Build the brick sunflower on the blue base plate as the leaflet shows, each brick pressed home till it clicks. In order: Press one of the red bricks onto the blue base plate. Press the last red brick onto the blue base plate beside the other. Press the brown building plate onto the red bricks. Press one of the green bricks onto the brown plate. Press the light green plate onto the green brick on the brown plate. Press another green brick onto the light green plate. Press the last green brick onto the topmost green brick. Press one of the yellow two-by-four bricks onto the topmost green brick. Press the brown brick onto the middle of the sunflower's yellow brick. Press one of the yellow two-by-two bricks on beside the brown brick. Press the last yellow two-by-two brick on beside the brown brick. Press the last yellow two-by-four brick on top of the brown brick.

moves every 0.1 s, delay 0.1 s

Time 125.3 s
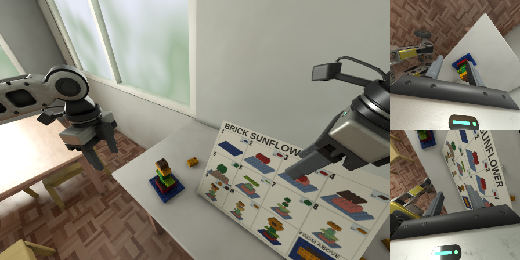C534 R551552295479594526577500564056e623519251 L436575321500600500516500599055e381529275

R548498476501500501500
R547498475501500501500
R547497475501501501500
R548497476501501501500
R548498476501500501500
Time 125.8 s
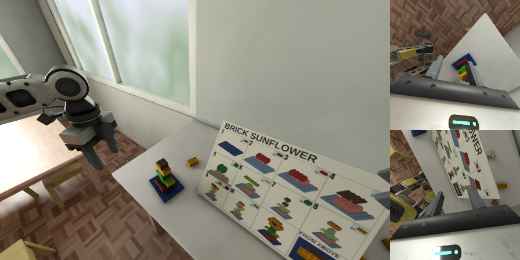C534 R577551281477593529577500564056e629532219 L436575321500600500516500599055e381529275

R548499476501500501500e489523459
R548504477501500501500e487523463
R547511480501500501500e486522466
R542523484501501501500
R535534490501501501500
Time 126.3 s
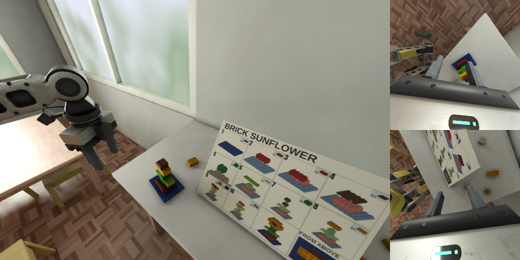C534 R604555269474591531577500564056e621546192 L436575321500600500516500599055e381529275

R524544497502500501500
R514550503502500501500e486512482
R507552507e490510488
R503552510502501500500e492506491
R500552510502501501500e494505493
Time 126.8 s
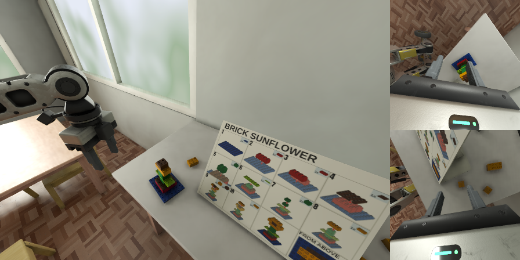C534 R611582270472590534577500563056e615552183 L436575321500600500516500599055e381529275

R500552509e497505497
R500552510501501501500e500504501
R499551510e503502505
R498546509501500500500e505501507
R498540507e505501508
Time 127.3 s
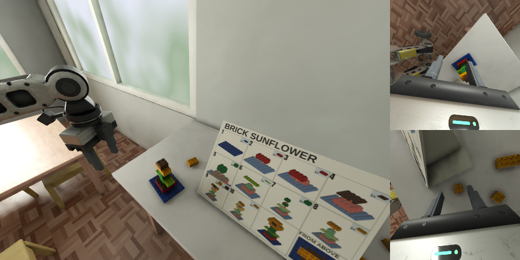C534 R611609275470588536578500563056e615553185 L436575321500600500516500599055e381529275

R498531505e504502507
R498521503
R499511502
hold
hold
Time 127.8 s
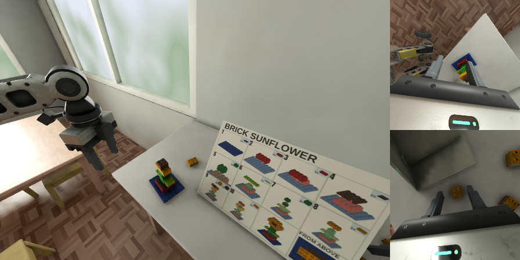C534 R610619277471588536578500563056e617554188 L436575321500600500516500599055e381529275

hold
R500500500
R500501500
hold
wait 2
R500507501e504495504
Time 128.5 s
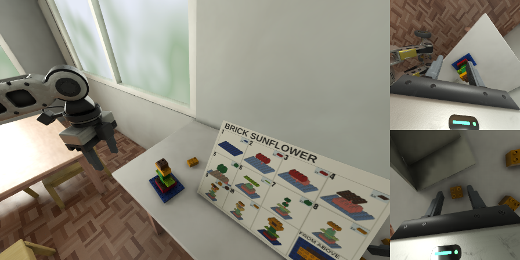C534 R610620277471588536578500563056e617554188 L436575321500600500516500599055e381529275

R500514502500501500500e507491508
R500517502e508489509
R501514501500500500460e506492507
R500509500500500500460e504494504
R500504499500500500460e503493503
